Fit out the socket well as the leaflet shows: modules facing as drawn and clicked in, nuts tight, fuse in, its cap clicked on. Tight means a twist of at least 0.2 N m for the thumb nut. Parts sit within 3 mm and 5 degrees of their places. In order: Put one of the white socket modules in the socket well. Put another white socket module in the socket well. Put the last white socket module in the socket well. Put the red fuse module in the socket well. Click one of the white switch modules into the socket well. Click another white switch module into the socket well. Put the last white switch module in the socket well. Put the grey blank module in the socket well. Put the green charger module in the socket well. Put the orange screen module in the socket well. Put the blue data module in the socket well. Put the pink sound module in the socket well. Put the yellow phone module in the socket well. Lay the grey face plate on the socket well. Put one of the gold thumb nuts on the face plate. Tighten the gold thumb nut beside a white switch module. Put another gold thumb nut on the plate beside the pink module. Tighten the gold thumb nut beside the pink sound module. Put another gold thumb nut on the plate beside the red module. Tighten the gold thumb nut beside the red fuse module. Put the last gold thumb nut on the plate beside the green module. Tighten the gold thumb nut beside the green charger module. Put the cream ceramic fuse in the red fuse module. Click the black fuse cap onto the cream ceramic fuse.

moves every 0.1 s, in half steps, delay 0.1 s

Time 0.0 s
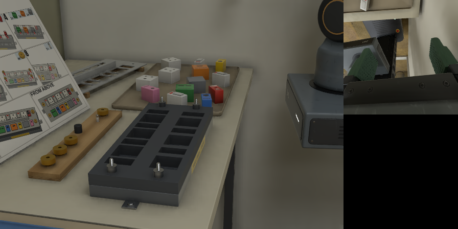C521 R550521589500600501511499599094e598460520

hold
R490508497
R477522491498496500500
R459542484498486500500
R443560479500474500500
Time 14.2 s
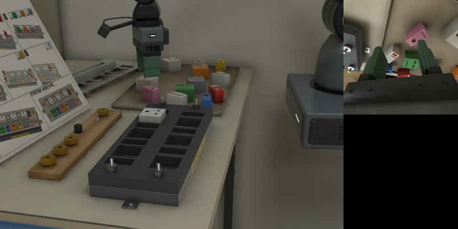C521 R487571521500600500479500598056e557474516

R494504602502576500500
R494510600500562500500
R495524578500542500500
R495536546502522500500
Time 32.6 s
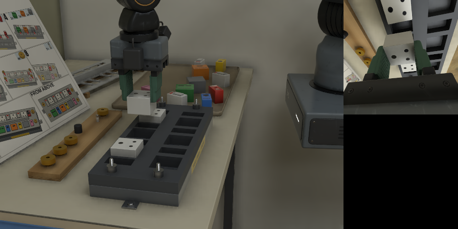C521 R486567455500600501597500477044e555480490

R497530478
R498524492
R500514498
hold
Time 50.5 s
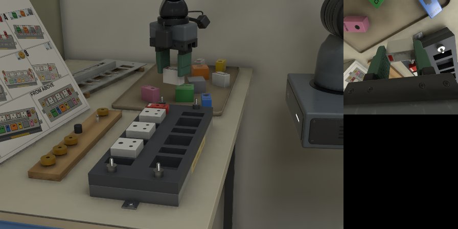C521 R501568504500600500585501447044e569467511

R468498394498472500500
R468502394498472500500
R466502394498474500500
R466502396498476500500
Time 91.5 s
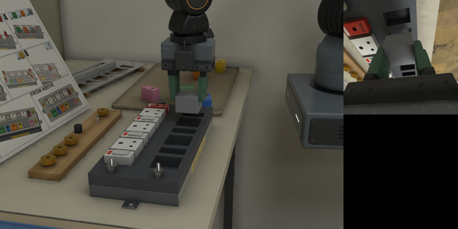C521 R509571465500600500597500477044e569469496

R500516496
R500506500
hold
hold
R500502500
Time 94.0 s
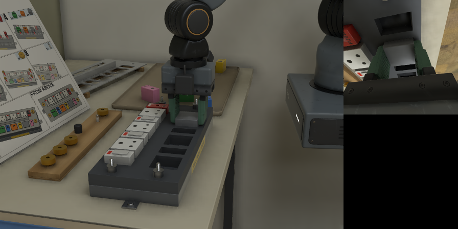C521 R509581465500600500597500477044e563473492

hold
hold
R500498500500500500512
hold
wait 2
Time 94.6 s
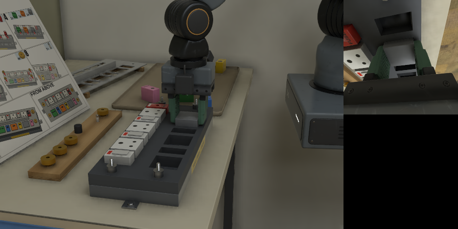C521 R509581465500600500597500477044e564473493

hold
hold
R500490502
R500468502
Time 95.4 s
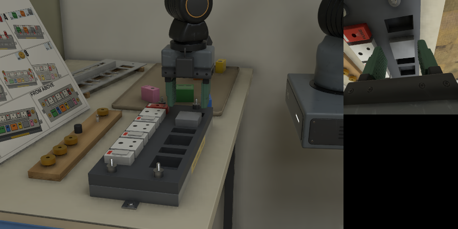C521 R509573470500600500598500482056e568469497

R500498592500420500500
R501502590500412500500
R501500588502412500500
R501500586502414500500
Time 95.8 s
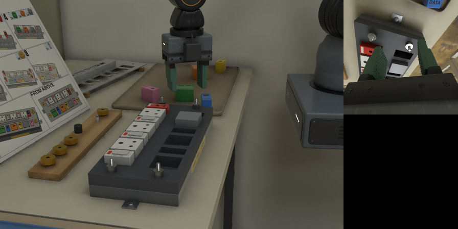C521 R509571490500600499594500535056e571466505

R501500588500412500500
R501500590500412500500
R503502590500414500500
R500506592500416500500
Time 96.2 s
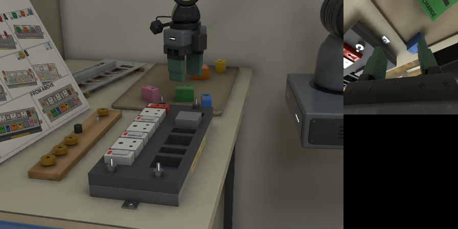C521 R509571509500600499553501585056e572465512

R501516582502430500500
R500530560502458500500
R500538534502482500500
R499534516
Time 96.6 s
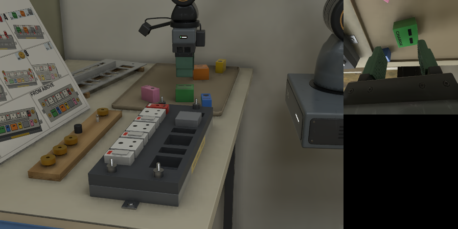C521 R509575526500600500507500600056e570467517

R500522504
R500510500500500500500
hold
R500500500
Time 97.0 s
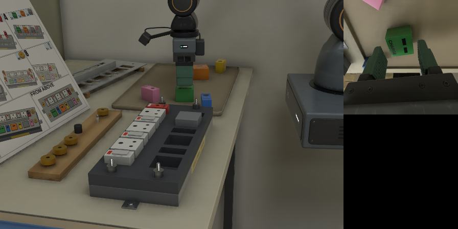C521 R509580528500600500504500600056e566468519

hold
R500506500
R500518500500498502500
R498528500
R498526502
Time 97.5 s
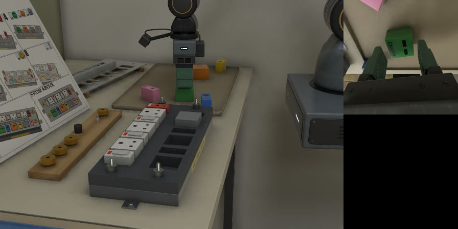C521 R509582528500600500504500600056e565469519

R500518502
R500508500
hold
hold
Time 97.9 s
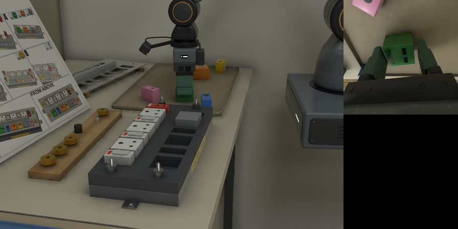C521 R509586528500600500504500600056e562471519

R500500500500500500460
R500500500500500500460
R500500500500500500460
hold
R500500500500500500460
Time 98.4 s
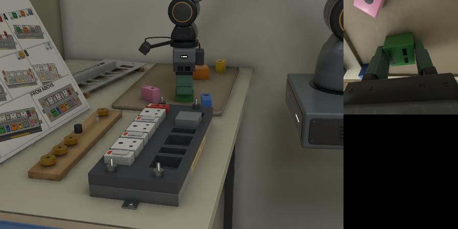C521 R509586528500600500504500600045e562471519

R500500500500500500490
R500500500500500500490
R500500500500500500490
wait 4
R500478500
R500454498
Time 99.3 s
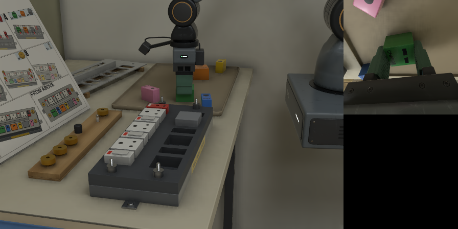C521 R509585528500600500504500600044e562471519

R500430492500498500500
R497418478500496498500
R493434447500488498500
R491462417500478500500
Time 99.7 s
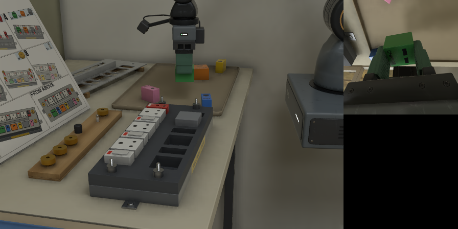C521 R508570525500600500501500600044e571466517

R488484399500466500500
R488496393498460500500
R488502393498456500500
R488502395498454500500
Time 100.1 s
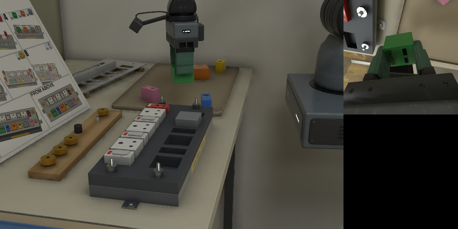C521 R506567503500600500476499597044e573465511

R490502395498454500500
R488502393498454500500
R488502393500454500500
R488502393500452500500
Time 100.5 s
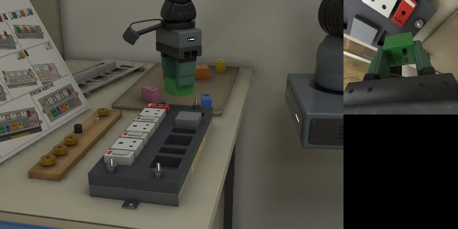C521 R504567480500600500444500583044e570467503

R488502393498452500500
R488502395498454500500
R488502395498454500500
R488502393498454500500
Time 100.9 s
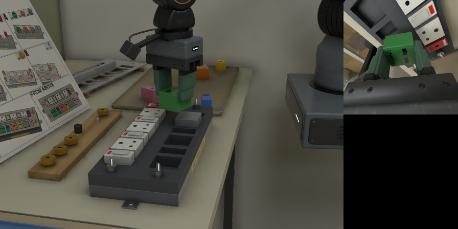C521 R502567457500600501419500559044e565472493

R488502393498456500500
R488502395500460500500
R488502397500468500500
R488506403498476500500
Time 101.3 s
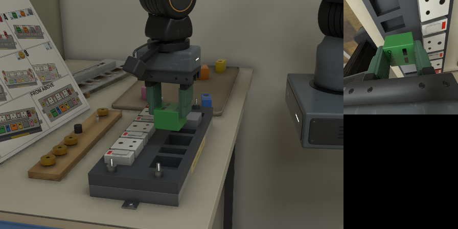C521 R499567434500600501405500531044e561479482

R492518427498486500500
R495528456
R497530480
R498524494
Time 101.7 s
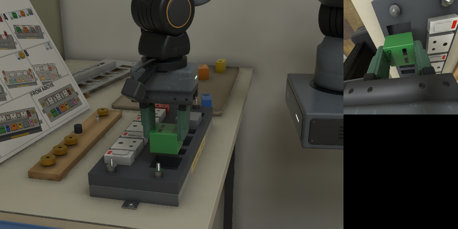C521 R498571420500600500403500523044e557488472

R500512498
R500504500
hold
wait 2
R500504500
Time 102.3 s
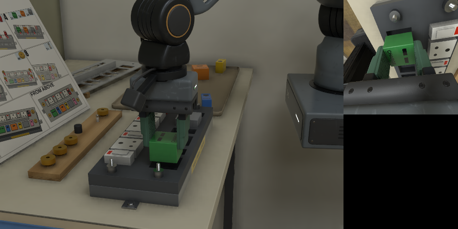C521 R498574420500600500403500523044e556490471

R498508498
R498510498
R500510498500502502500
R500510500
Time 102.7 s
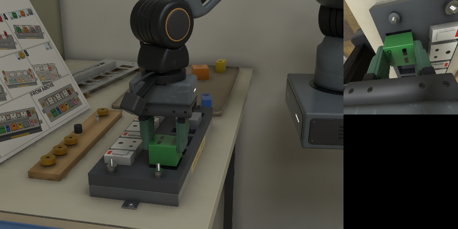C521 R498575420500600500403500523044e556491471

R500510500500500500500
R500510500
R500512500
R500510500
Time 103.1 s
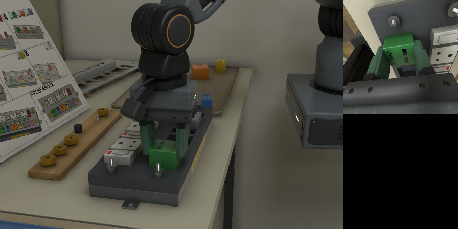C521 R498577420500600500403500523044e555492470

R500512502
R500514502
R500514502
R500514502
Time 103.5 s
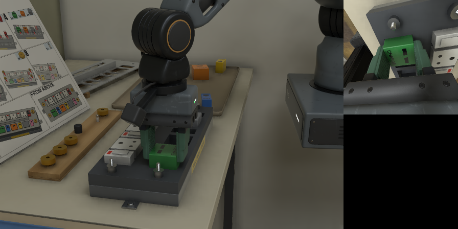C521 R498579419500600500403500523044e555493470

R500516502
R500518502
R500522502
R500522502
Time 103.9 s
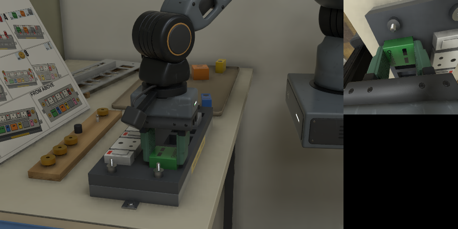C521 R498580419500600500403500523044e555493470

R500514502
R500506502
R500502502
R500498502
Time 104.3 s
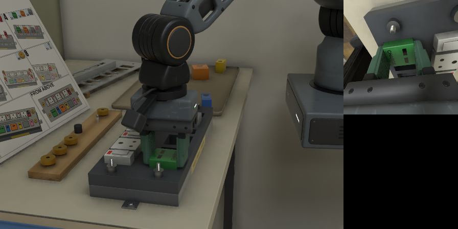C521 R498581419500600500403500523044e555493470

hold
hold
R500498502500500500512
hold
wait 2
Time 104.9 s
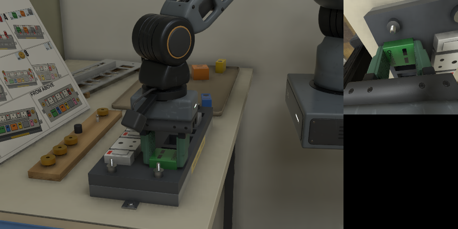C521 R498581419500600500403500523046e555493470

hold
hold
R500492500
R500472500
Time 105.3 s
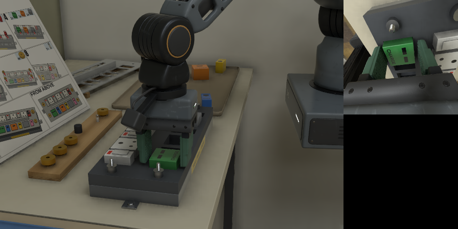C521 R498581420500600500403500523056e555493470

R503456514
R507456549
R511468581500504500500
R516482601500510500500
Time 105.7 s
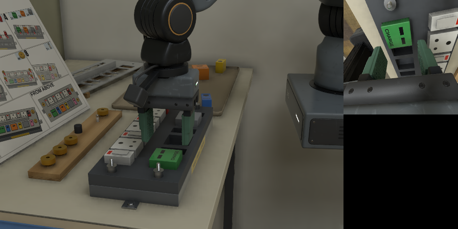C521 R499573427500600500403500524056e557487474

R518494607500514500500
R517498609500518500500
R517500611502524498500
R517500611502528498500
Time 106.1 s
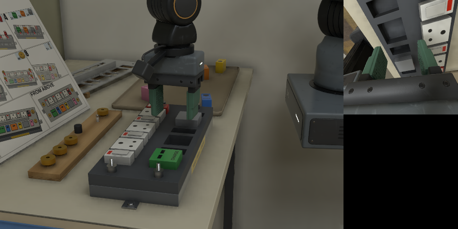C521 R502571450499600499406500535056e562476486

R517500609502530500500
R517500611500532500500
R517500611500532500500
R517500609502532500500
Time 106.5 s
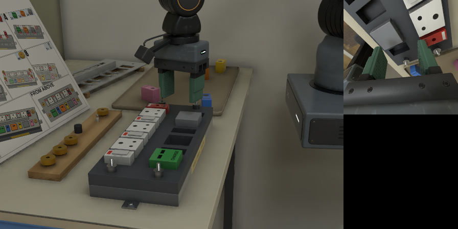C521 R506571474500600499417500555056e567470497

R517500609502532500500
R515500609502530498500
R515500611500530498500
R515500611500532500500
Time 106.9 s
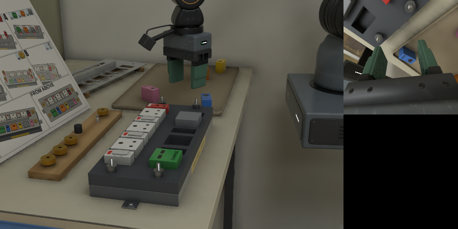C521 R509571497500600500432500573056e572466507

R517500611502532500500
R515500609502530500500
R515500609502530500500
R515500611502532500500
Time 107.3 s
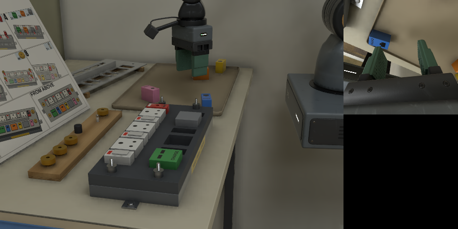C521 R513571521499600499450500587056e575464514

R515500611502532500500
R515500611502530498500
R515500611500528498500
R515500611500528500500
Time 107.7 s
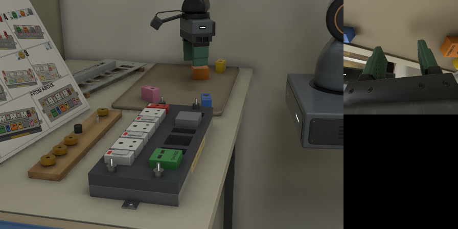C521 R517571545500600500471500596056e576465522

R515502611502524500500
R515504611502518500500
R514512603502512500500
R509528577
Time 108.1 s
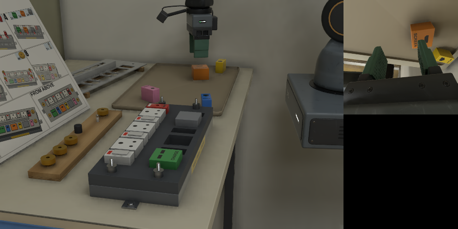C521 R520572568499600499487501599056e574467531

R505538546502504500500
R501534522
R500524508
R500512502
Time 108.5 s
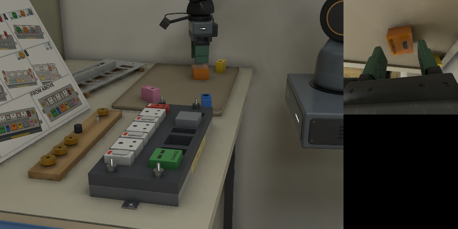C521 R521579577499600500490500599056e570471538

hold
hold
R500514500500498498500
R502528500
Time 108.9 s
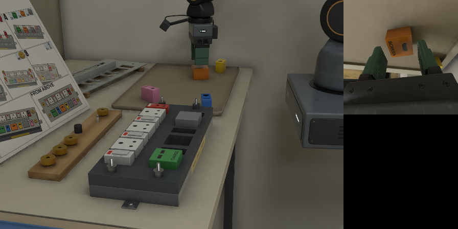C521 R521580577499600500490500599056e570472539

R502530500500498500500
R502522498
R500512498
hold
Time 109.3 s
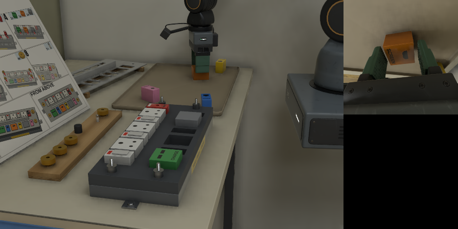C521 R522586577500600500488500599056e567474541

hold
R500500500500500500460
R500500500500500500460
R500500500500500500460
R500500502500500500460
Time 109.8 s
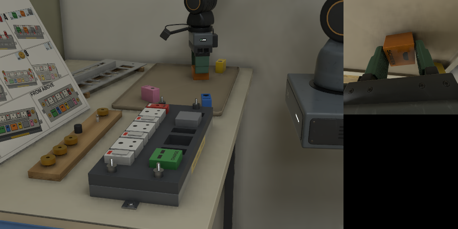C521 R521586577500600500488500599045e567474541

R500500502500500500490
R500500500500500500490
R500500500500500500490
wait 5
R500478500
R500454498
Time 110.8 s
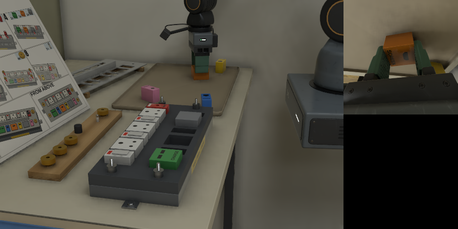C521 R521586577500600500488500599044e567474541

R499426490500498500500
R495416476500496500500
R491434443500492500500
R487464411500486500500
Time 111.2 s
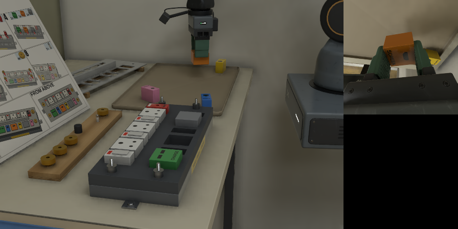C521 R521572575500600500487500599044e573468535

R484486397498480500500
R484498395498474500500
R484502393498468500500
R485500391500466500500
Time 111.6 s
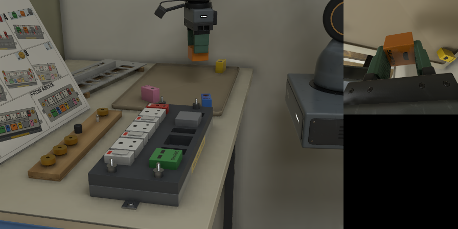C521 R518567554500600500473500596044e578464525

R487500391500466500500
R487502391498466500500
R484502393498466500500
R484502393498466500500
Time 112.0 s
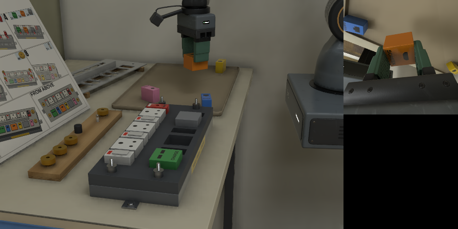C521 R515567531500600501450499586044e579463517

R485500391498466500500
R485500391498466500500
R484502393498466500500
R482502393498466500500
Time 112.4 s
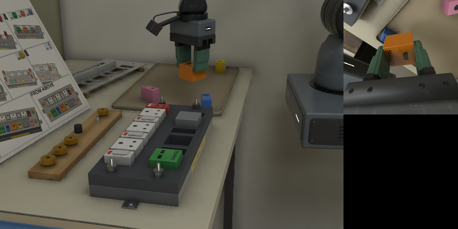C521 R512567507500600501430500571044e578463511

R483502391498466500500
R485502389500466500500
R485502391500466500500
R485500391498466500500
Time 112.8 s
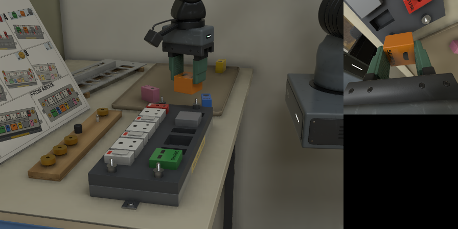C521 R509567484500600501414500551044e573466504

R483502391498468500500
R485502391498472500500
R485504391498478500500
R484506397498484500500
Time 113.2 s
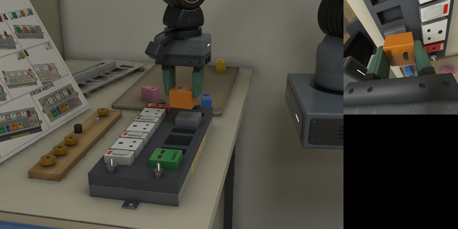C521 R506567461500600501405500530044e568470494

R487518421
R491530449500496500500
R495532476
R499524490
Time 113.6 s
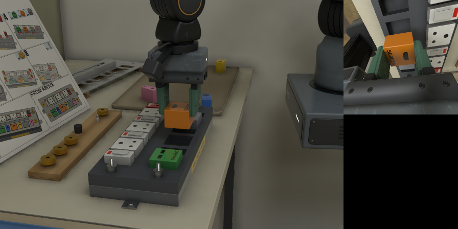C521 R504570444500600501403500523044e563476485

R500512498498500502500
R500504500
hold
hold
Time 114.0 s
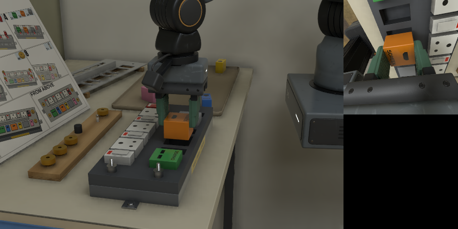C521 R503574442500600500403500522044e562478483

R500504500
R500508500500502500500
R500510498
R500510498
